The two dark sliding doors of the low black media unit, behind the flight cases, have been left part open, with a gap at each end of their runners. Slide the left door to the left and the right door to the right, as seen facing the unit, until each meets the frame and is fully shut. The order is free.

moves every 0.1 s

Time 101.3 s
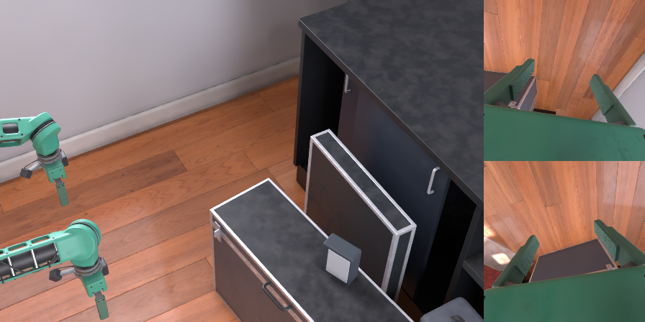C547 R410920521500600500452500588104e327840478 L368927621500600500452500588104e287830586

R500500500500500500460 L500500500500500500460
R500499500499497498460 L498499500502503500460
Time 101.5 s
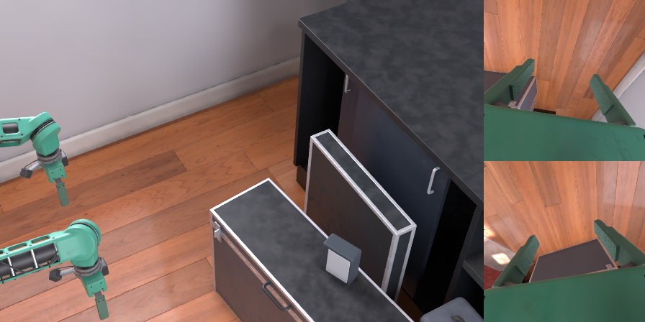C547 R410920521500600500452500588104e327840478 L368927621500600500452500588104e287830586

R499496500498493494460 L496496500506507499460
R496494499496488489500 L492493500511512498500
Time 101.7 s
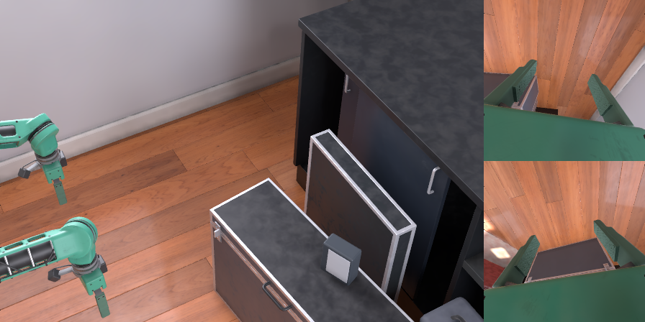C547 R410918521506600498446505584099e325841478 L368925621501600506458495590092e284833584

R494493498494484486460 L489490500515517497460
R494491499493480483460 L487487499518520496460
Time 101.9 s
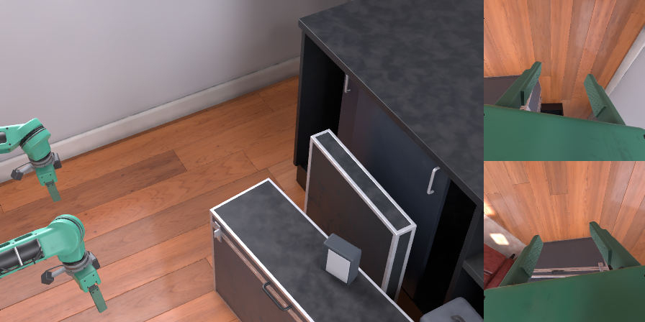C547 R409917521517598495437515576083e319843476 L365923621505598517470486594074e278838580

R495488500493478480460 L488484500520523495460
R494488500493476479460 L488483500521524495460
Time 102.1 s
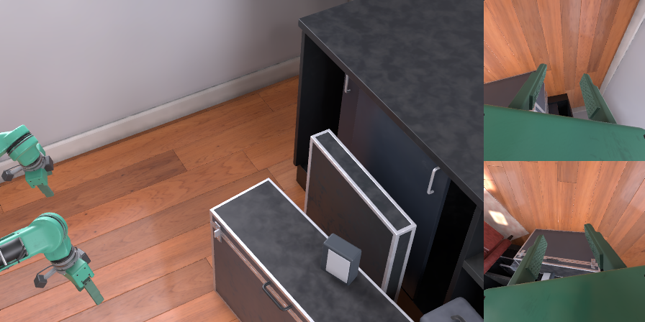C547 R408914521532594494429528564065e312846472 L363920621513595529485473595056e268843575

R493488500493476479460 L488483500521524496460
R494486502493477480460 L489483499521523496460
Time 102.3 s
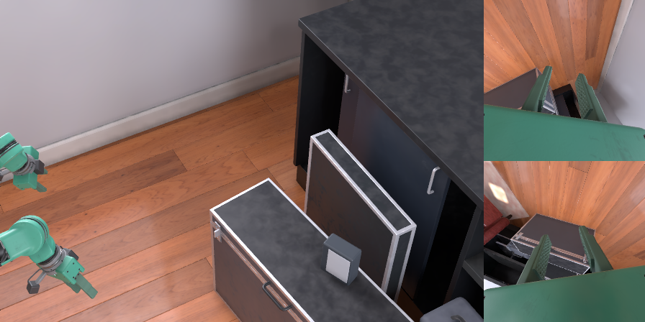C547 R406912521547588496424542549047e304847467 L360916621521589540500459591038e259846571

R495485503492477479460 L491481498521524495460
R494485504492477479460 L490481497521524495466
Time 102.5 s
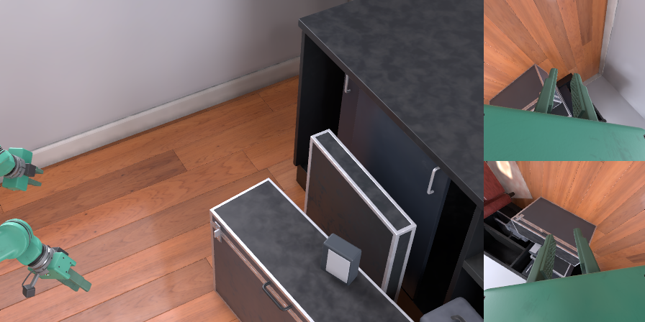C547 R406908522560580500424556533029e297848463 L358912620532582548514446583020e249848568

R492487503493477480467 L489481497521524495500
R492485504493476479500 L490482496522524495500
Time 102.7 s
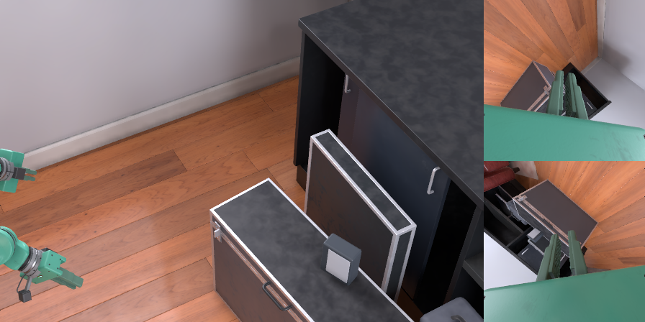C547 R404905522570571507429568518011e291848457 L356908620543573553525434571002e240849565

R492485504493476479500 L490481495522524495500
R490485505493477479500 L490481494521524495500
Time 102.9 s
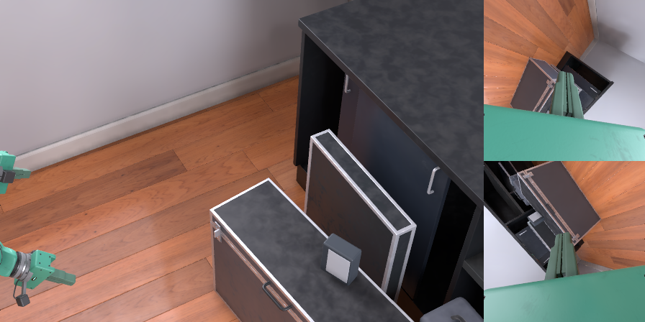C547 R402902523578561516438579502000e285847452 L353904618554563555533423555000e230848563

R490485505493477479500 L490481494521524495500
R490486506493477480500 L491481493521524495500
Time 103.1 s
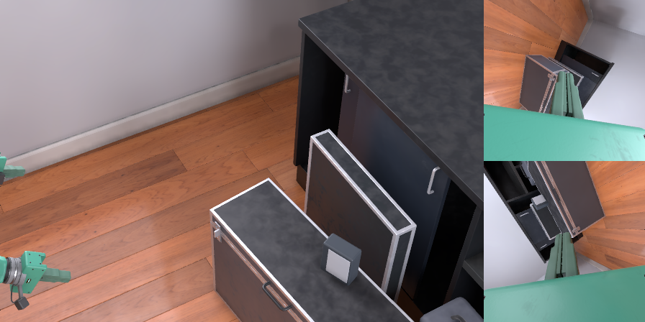C547 R400899525582550527452587488000e280846447 L351900617566553554539415536000e222847561

R490487505493479482500 L491483492519522495500
R491488505494482484500 L492485493516518496500
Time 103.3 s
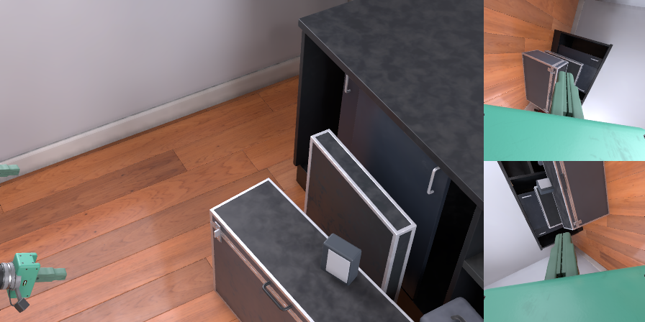C547 R397896526583541537465591477000e275844445 L349897615575544549540410519000e215845558

R493491503496486487500 L494489495513514497500
R496494502498491492500 L496493497508510498500
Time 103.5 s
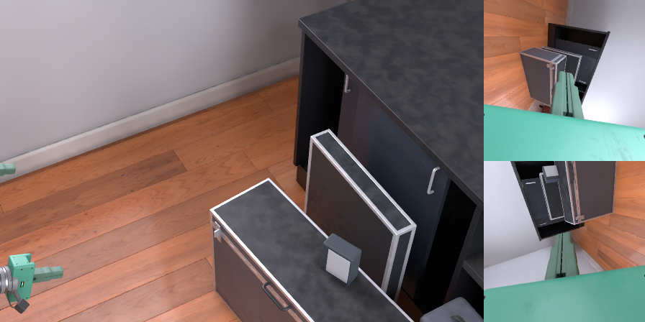C547 R396894526583536543475593472000e273843444 L348895614580539546540409508000e212844556

hold
R500499501500499499500 L500499501501501499500
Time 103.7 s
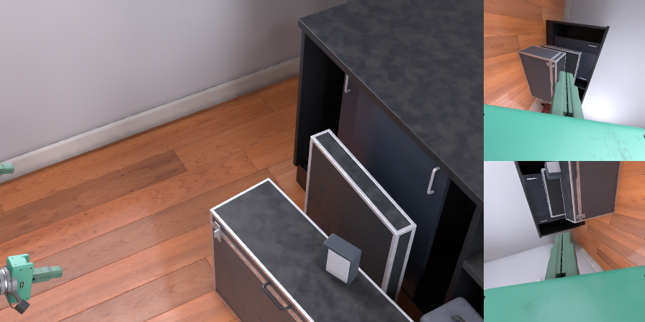C547 R396894526583534545477593471000e272843444 L348894614581538544540408505000e211843555

L501500501
R500500500
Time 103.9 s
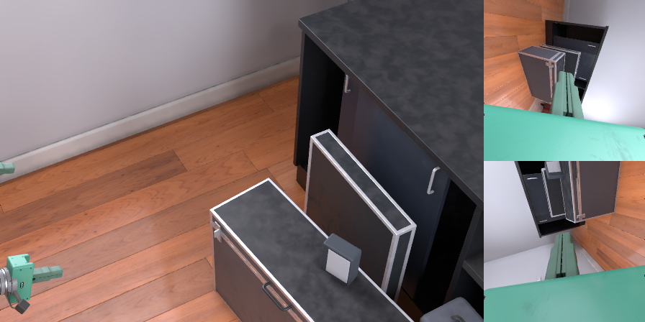C547 R396894527582534545477593471000e272843443 L348894614581537544539408505000e211843555

hold
B501500500
B505499500
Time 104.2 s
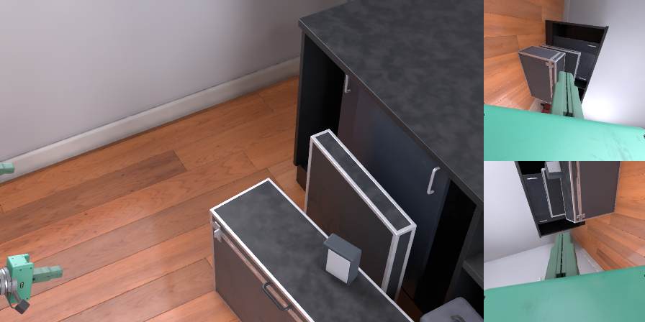C547 R396894526583534545477593471000e272843444 L348894614581537544539408505000e211843555

B511498500
B517498500
